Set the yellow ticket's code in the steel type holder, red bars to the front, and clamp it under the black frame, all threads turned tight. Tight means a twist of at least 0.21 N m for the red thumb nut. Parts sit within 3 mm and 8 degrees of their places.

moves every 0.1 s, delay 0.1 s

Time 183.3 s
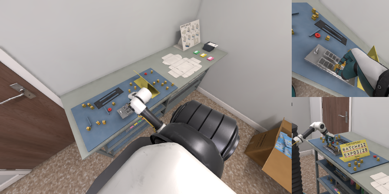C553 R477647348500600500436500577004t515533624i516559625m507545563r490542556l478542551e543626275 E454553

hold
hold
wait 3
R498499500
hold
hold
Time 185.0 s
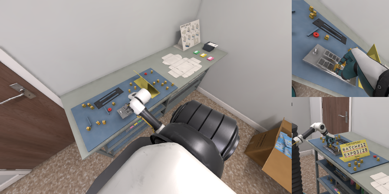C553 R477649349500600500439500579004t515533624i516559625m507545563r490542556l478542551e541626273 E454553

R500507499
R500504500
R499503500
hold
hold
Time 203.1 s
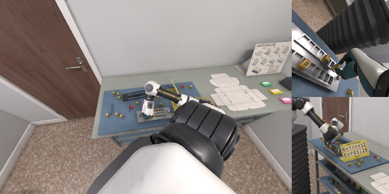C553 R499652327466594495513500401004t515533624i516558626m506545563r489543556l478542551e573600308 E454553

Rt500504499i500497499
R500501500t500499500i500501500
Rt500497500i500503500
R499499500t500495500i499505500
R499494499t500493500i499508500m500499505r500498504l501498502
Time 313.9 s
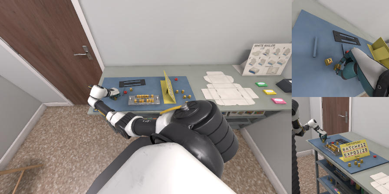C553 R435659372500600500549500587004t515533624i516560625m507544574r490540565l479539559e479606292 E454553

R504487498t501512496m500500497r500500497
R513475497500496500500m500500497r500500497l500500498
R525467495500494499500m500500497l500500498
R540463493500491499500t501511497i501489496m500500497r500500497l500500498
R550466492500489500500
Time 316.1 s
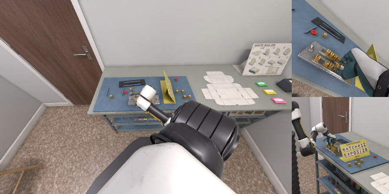C553 R499647363500600501497499600004t515534624i516560625m507545563r490542556l478542551e555621284 E454553

hold
hold
R498499500
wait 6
R499500499500502500500
R499502499500504501500
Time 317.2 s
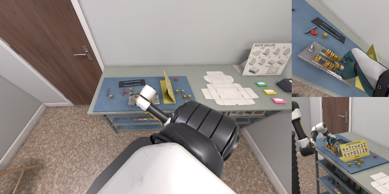C553 R498648364500600501497499600004t515534624i516560625m507545563r490542556l478542551e555621284 E454553

R498505499
R498507499500502500500
R499507499
R499506499
R499505500
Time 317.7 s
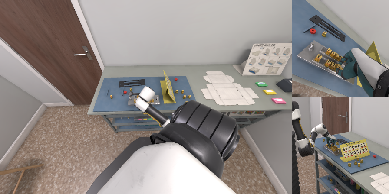C553 R498651363499600500501500600004t515534624i516560625m507545563r490542556l478542551e553622282 E454553

R499503499
R499501499
hold
R499499500
hold
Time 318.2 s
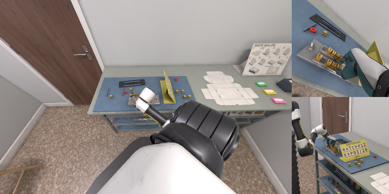C553 R498652363499600500501500600004t515534624i516560625m507545563r490542556l478542551e552622281 E454553

hold
R499500500
R499502499t501509498i501492498
R499502499t500503499i500497499
R499501499t500499500i500501500
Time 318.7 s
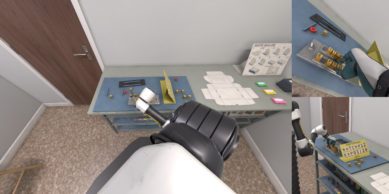C553 R498653363499600500501500600004t515534624i516560625m507545563r490542556l478542551e552622281 E454553

Rt500497500i500503500
Rt500495500i500505500
R499496500
R500492502500501500500m500499503r500499502l500499502
R501485505500502501500t500498500i499502500m500499506r500499504l501497503
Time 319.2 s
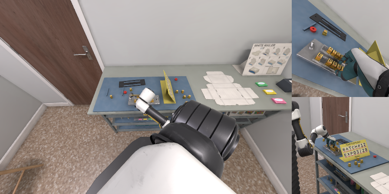C553 R498653363499600500501500600012t515528624i516565625m507545563r490542556l478542551e552622281 E454553

R503480508499503501500l501498505
R508477515497506501500r500499506
R513475523496510501500m499498504l500500502
R520475533495514502500m499499504r500499504l500500502
R525475539494518502500
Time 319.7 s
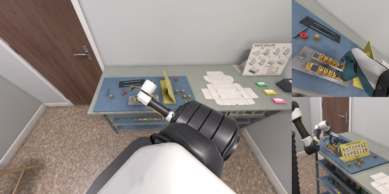C553 R502644371497600497511503599013t515527624i515567625m507543570r490540563l479539556e557618292 E454553

R531473542495521501500t500499500m500500502r500500502l500500502
R534471541495524500500m500501502
R537471537495525500500l500500502
R540471533495527499500
R545474527494529498500m500501501
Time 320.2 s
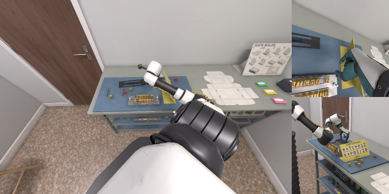C553 R518631389493599490546513588014t515526624i515567625m506543573r490540566l478539559e567598315 E454553

R548478522492531498500
R549483516491532498500
R549489511491533498500
R548499504491533498500
R547509498492533498500
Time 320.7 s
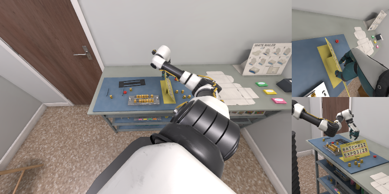C553 R541624398487597481584520550014t515526624i515567625m506543574r490540566l478539560e571582326 E454553

R546520493493533498500
R545528489495533497500
R545532485496533496500
R546533482496533494500
R547531479497532493500
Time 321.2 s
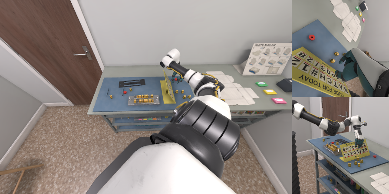C553 R563636394480596481598519496014t515526624i515567625m506544574r490540566l478539560e572580326 E454553

R546529476497532493500
R546525474498531491500
R544522473498530491500
R538519474498526491500
R530514477498521493500
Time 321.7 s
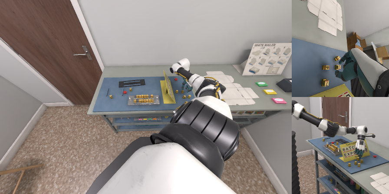C553 R585650384484598486585506447014t515526624i515567625m506544574r490540566l478539560e574581324 E454553

R520509483499514494500
R512504488499509496500
R504501493
R501498496500502499500
hold
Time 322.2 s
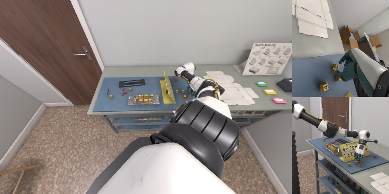C553 R593654379488598487574500432014t515526624i515567625m506544574r490540566l478539560e573583323 E454553

hold
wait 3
R498497497
R498496496
hold
R499497496
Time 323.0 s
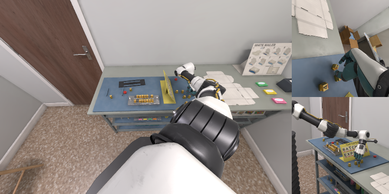C553 R593653378489599487573500432014t515526624i515567625m506544574r490540566l478539560e574582323 E454553

hold
hold
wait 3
R500499497
R500501497
R501504496
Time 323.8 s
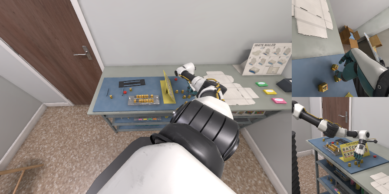C553 R593654378489599487573500432014t515526624i515567625m506544574r490540566l478539560e575582323 E454553

R500506497t500504500i500496500
R500507497
R498507497t500504500i500496500
R498504497t500504500i500495500
R499502498
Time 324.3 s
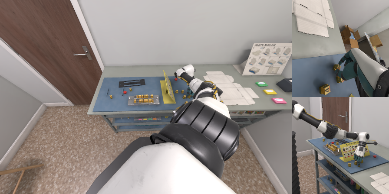C553 R594658377488598487573500432008t515530624i515563625m506544574r490540566l478539560e572585322 E454553

Rt500503500i500495500
R499498498t500499500
Rt501504499i501495499
Rt501509497i501492497m500500497r500500498l501500498
Rt502514496i502489496r500500497
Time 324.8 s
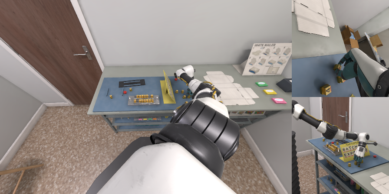C553 R594658378488599487573500432005t515531624i516559626m506544574r490540566l478539560e571586323 E454553

Rm500500497l501501497
R499495497i502489496m500500497r500500497
R499491498m500500497r500500497l501500498
R498484499501499501500m500500497l500500498
R496480501501497501500m500500497r500500497l500500498
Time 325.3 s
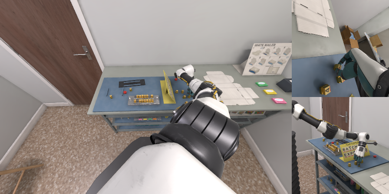C553 R594657377488598487573500432004t515533624i516559625m506544569r491540561l479540556e572586322 E454553

R489478507501489501500
R479480514502481501500m500500497r499500497l500501498
R469480522503473501500
R462481526504468501500m500500497r500501498l500501498
R458479529505465500500
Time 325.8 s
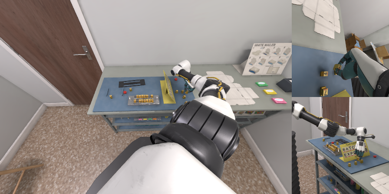C553 R585649384490599487589503454004t515533624i516559625m507544565r490540558l479541553e576580322 E454553

R456476529506465499500
R456472527506466497500m500501499r499501499l500501499
R455468525507467496500
R456464522508469495500
R455460520509471495500r500502499
